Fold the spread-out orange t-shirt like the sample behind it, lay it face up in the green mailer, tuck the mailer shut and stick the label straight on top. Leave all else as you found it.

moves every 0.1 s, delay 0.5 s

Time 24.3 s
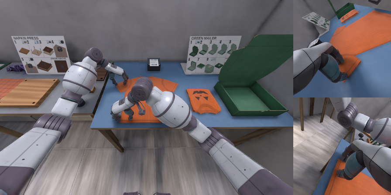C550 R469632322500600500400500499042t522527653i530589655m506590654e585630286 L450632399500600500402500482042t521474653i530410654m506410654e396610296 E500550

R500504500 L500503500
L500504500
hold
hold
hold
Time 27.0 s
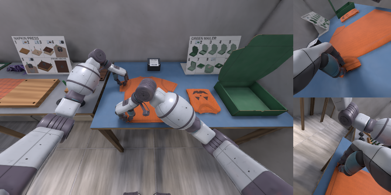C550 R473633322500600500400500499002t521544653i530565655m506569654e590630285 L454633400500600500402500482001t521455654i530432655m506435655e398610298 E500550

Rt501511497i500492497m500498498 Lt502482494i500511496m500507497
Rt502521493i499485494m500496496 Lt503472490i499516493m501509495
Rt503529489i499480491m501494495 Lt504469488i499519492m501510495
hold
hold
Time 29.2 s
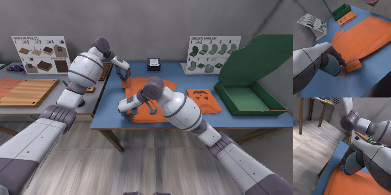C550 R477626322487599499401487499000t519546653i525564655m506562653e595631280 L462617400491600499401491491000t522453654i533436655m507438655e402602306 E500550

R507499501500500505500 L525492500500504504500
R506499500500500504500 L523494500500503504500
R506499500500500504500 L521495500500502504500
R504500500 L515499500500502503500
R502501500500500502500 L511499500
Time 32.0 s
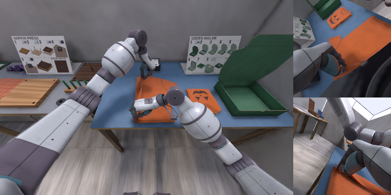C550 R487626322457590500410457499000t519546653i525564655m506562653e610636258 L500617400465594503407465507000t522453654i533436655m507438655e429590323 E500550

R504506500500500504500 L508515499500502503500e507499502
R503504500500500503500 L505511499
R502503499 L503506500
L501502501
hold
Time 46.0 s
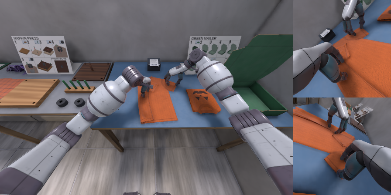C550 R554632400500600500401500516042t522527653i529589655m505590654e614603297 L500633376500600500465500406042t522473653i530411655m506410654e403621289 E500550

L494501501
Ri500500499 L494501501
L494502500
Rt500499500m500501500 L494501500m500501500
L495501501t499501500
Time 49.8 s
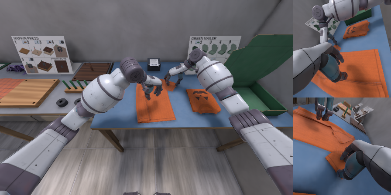C550 R554632400500600500401500516042t522527653i530589655m505590654e614603297 L515617351500600500418500443042t521473653i530411655m506410655e402616295 E500550

L525509476499515500500
L524509477499513500500
Ri501500500 L520509481499511499500
R500502500 L516508484499509499500
L511505490500506499500
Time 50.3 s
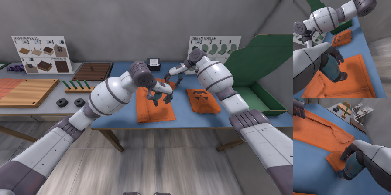C550 R554632400500600500401500516043t521526653i529589655m506589654e615603298 L528619337500600500405500470042t521473653i530411655m506410655e409617297 E500550

Rt500500501 L507504493500504500500
L503502496
Rm499500500 L501501499
hold
Rt500500499
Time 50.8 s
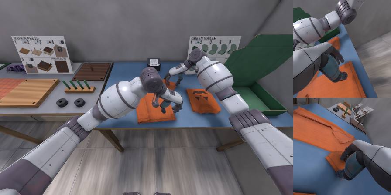C550 R554632400500600500401500516043t522526653i530589655m506589654e614603297 L537623328500600500401500488042t521473653i530411655m506410655e415619298 E500550

Ri500500499
Rm501500500 Lt500497500i500503500m500503500
L501502500i500501500m500501500
Rt499500500 L501504500t501491498i500505499m500503499
Rt500501500i500501500 L502507500t500498500i500502500m500502500
Rt500505500i500499501m500499500 L502508500t500496499i500503499
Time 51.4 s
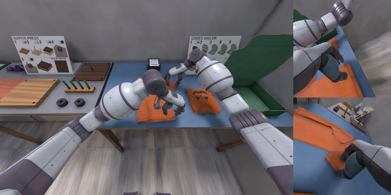C550 R554632400500600500401500516042t522527653i530589655m505589654e614602298 L538624327500600500401500489042t521473653i530411655m506410655e416619298 E500550

Rt501507499i500497500m500498500 L503509500t500503501i500499501m500500501
L503509500t500501500i500501500m500501500
Rm500498500 L503510500t500495499i500504499m500502499
Rt499500500 L502509500t500501500i500501500m500501499
Rt499498501i500500501 L502507500
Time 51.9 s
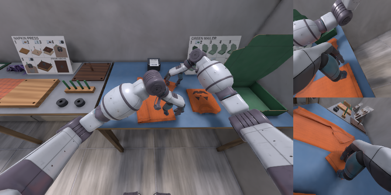C550 R554632400500600500401500517042t521527653i530590654m506589654e614603297 L539625327500600500401500489032t522467653i530415654m506414654e416620297 E500550

L501504500
Li500499500
Rm500499500 L500501500
hold
hold
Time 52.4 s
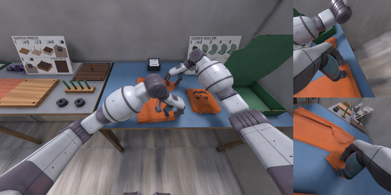C550 R554633400500600500401500516034t522533652i530587654m506587654e614603297 L540630327500600500401500489030t522466652i530417654m506415654e416622296 E500550

hold
L500501500
R500503500 L500502500
L500504500
R501504500 L500504501
L500504501
L500503501
L501503500
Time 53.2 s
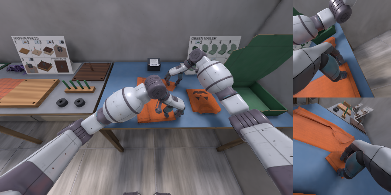C550 R554632400500600500401500516035t521531653i530587655m506586654e614603297 L540631327500600500401500489033t521469653i530415654m506415654e416622295 E500550

L501503500
L501504500
L500504501
L500504501
L500504501i500499500m500499500
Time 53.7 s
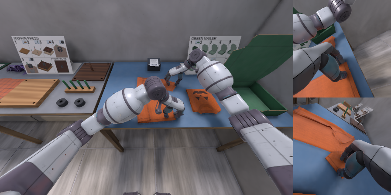C550 R554632400500600500401500516035t521531653i530587655m506586654e614603298 L540633327500600500401500489033t521469653i530415654m506415654e416623295 E500550

Lt500497500i500501500m500500501
Lt500494499i500503499m500501500
Lt500493499i500504500
hold
Lt500498500i500501500m500501500
Lt500501500
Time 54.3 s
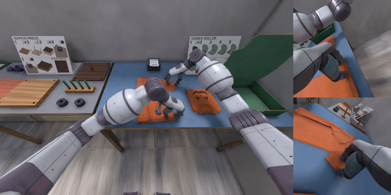C550 R554632400500600500401500517035t521531653i530587655m506586654e615603298 L541634327500600500401500489033t521469653i530415654m506415654e416623294 E500550

hold
Lt500502501i500499501
R500503500t501505499i500496499m500498500 L499504500t501496500i500503500m500502500
R499504501t501514497i500491498m500495499 L497504500t501487497i500509498m500505499
R498504501t502523494i500485496m500492498 L496504500t502477493i499515496m500509498
R497503501t502522493i500485496m500491497 L496503500t502479493i499514496m500508498
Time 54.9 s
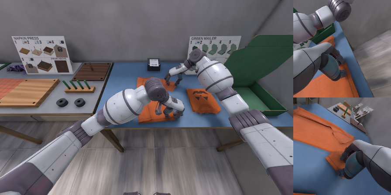C550 R554632400500600500401500517035t521531653i530587655m506586654e614603298 L541634327500600500401500489025t521464652i530419654m506416654e416623294 E500550

R497503501t502516495i500489497m500493498 L497502500t502486495i500510497m500506498
R498502500i500493498m500495499 L497502500i500509497m500504499
R498502500t500507498i499493498m500496500 L497502499t502489496i500510497m500504499
R497503500t500508498i499492498m500496500 L496503499m500503500
R497503501i499491498m500496500 L496503500t501488496i500511497m500503500
R497504501t501510497i500490498m500496500 L496504500t501487495i500512496m500503500
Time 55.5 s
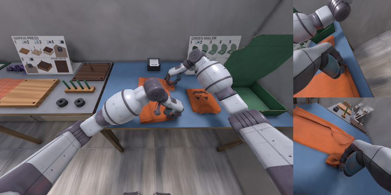C550 R552633400500600500401500516000t523554647i530572651m506575651e614603298 L539634327500600500401500489000t523448649i530429652m506426651e415623293 E500550

R497504501t501511496i500490497m500496500 L496504500i500513496
R497504501t502512496i500489497m500496500 L496504500t501486495m500503500
R497504501t502513495m500496499 L496504500i499514496
R497504501t502514495i500489496 Lm500503499
R497504501t502515495i500488496m500496499 Lt502484494i499515495m500503499
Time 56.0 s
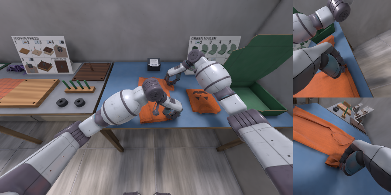C550 R551633400500600500401500516000t523554648i529571652m506571651e613603298 L538634327500600500401500489000t523447649i530429653m506430651e413623293 E500550

R496504501 L499505501m500503499
Rt502515494
R498505501t502516493i499487495m500495498 Lt502483493i499516494m500503499
L499504501
hold
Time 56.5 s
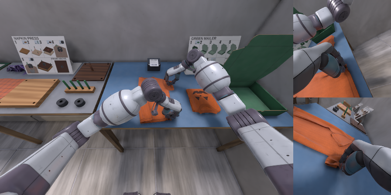C550 R550633401500600500401500517000t523554650i530570653m506568652e612603299 L537634327501600500401500489000t522448650i530429654m506432652e412623293 E500550

R500504501i500486495
Lt502482493
hold
hold
Rt502517493 Lm501503499
Li500517494
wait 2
R499502500 L499504501500500500500m500504499
R499500500 L499502501
R498494500500499498500 L498500501500500499500t502481492
R497488500500498497500t502517493 L498497500501500498500i500517493
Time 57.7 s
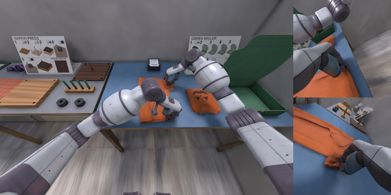C550 R549633401500600500401500517000t523554650i530569653m506567652e612603299 L537634327500600500401500489000t522448651i529430654m507433652e412623293 E500550

R494482500500497497500m501495498 L497494500501501497500
R491479500499497497500i499486494 L497492499501501496500
R489478500499497497500t502517493 L496493500500500496500
R488480500500497497500 L496496500500500496500
R486482500500497496500m500495498 L495497500500500496500
R483483499499497496500 L496497499501500496500
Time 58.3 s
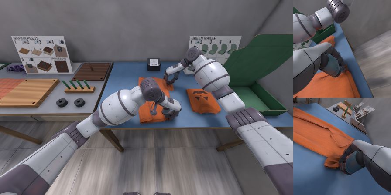C550 R548630401503600500401503515000t522554650i531569654m506566652e611601301 L536633326503600500401503489000t522448651i530430654m506434652e411623291 E500550

R480484499499497496500 L495497499501500496500
R479487499499497497500i499485494 L495497499500500496500
R479490499500497496500 L494498500500500496500
R479492499500497496500 L495498500500500496500
R478493499500497496500i498485494 L495499500500500496500
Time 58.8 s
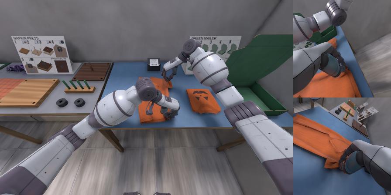C550 R542619400509600499401509509000t523555650i531570654m506566652e607596307 L534630326510599501401510490000t523448651i531430654m506434652e407624288 E500550

R478493499500497496500 L494499499500500496500
R479496499500497496500 L494499499500500496500
R481497500500497497500 L495499499501500497500
R487499500500498498500 L497500500501500498500t502481492
R492500500500499499500 L498500500
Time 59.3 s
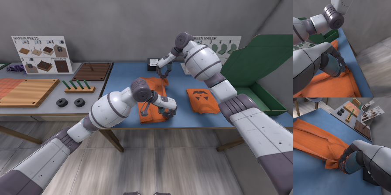C550 R533614400515599500401515504000t523555650i531569654m506566652e601592312 L532629326516599502402516490000t523448651i531430654m506434652e403625284 E500550

R497500500 L499500500500500499500
hold
hold
hold
R498500499500499499500
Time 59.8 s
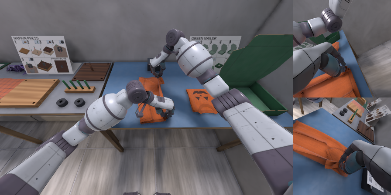C550 R524612400520598500402520500000t522555650i530569654m506566652e595590316 L530628326521598503403522490000t523448651i531430654m506434652e400626281 E500550

R495501499 L499500500500500499500
R491502499500499497500 L499500500500500498500
R487503500500499496500 L498501500500500497500
R483504499500498495500 L497501499500500496500
R482506499500497495500 L496501499500500495500
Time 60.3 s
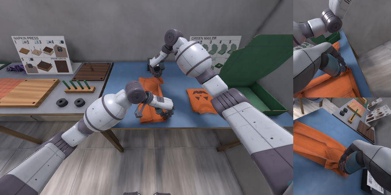C550 R523612400521598500402521500000t522555650i530569654m506566652e595590316 L530628326522598503403522490000t523448651i531430654m506434652e399626281 E500550

R482508499500497495500 L496500499501500495500
R483508499500497495500 L497500500501500495500
R484509499501498495500 L497501500500500496500
R484511499501498495500 L497502500500500496500
R485513499501498495500 L497502500501500495500
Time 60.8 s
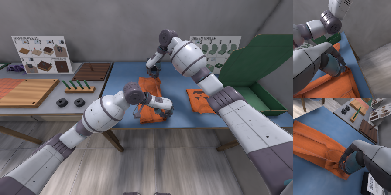C550 R517614399527596501404527497000t522555650i530569654m506566652e589589319 L529628326527596503404527490000t523448651i531430654m506434652e397627277 E500550

R486514499500498495500 L497501500501500495500
R487514499500498496500 L497502500500500495500
R488514499500497496500 L498502500500500495500
R491514499501497496500 L498503499500500496500
R493513499501497496500 L498502499501500496500
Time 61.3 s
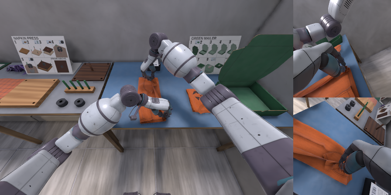C550 R509620399536593503407536493000t522555650i530569654m506566652e582589321 L528629326536593504407536491000t523448651i531430654m506434652e394628272 E500550

R495510499
R497506500500499498500 L499501500500500498500
hold
R499501500
hold
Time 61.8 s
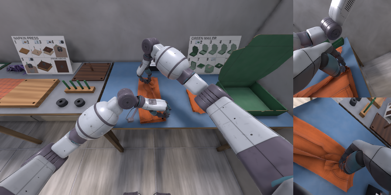C550 R504627398543590505410543489000t522555650i530569654m506566652e576589322 L527629325542590505410543491000t523448651i531430654m506434652e391630267 E500550

hold
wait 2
R501500500
R502500500t501507497i500493497m500502500 L501499500t501491496i498509496m500497500
R503499500t500487502i500508500m500514502 L502499500t499511501i499493499m499485501
R503499500t499474503i500518501m500517501 L503498500t499524502i499483500m499479502
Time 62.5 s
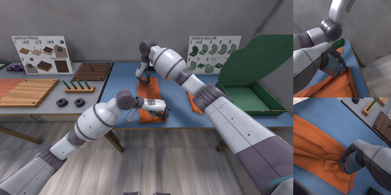C550 R503628398544590505411544489000t522555650i530569654m506566652e575589322 L527630326543590504410544491000t523448651i531430654m506434652e391630266 E500550

R504499501t500471503i500520501m500515501 L504499500t499527503i500480501m500481502
R504499501t500481502m500512501 L504498500t499518502i500486501m500489501
R504499500t500493500i500505500 L504498500i500495500
R504499500t500499500 L503498500t500501500
R504499500 L503498500
R504498500e505497501 L504498500
